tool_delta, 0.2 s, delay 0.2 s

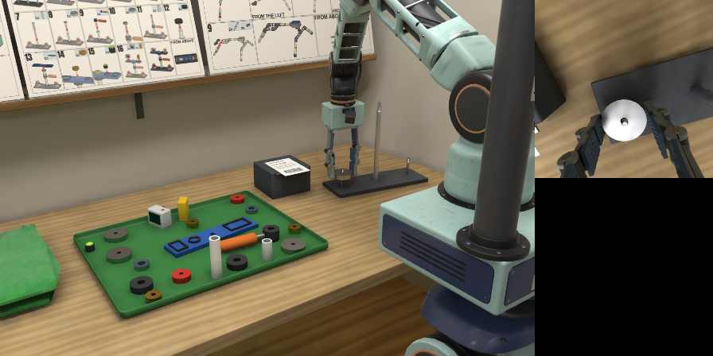R 189 504 1345, 2 100 2, 94 -2 35, 53. Base. Camera 568, -1 36 93, 100 2 0

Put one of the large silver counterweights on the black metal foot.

R499501525502500500490 B500500500
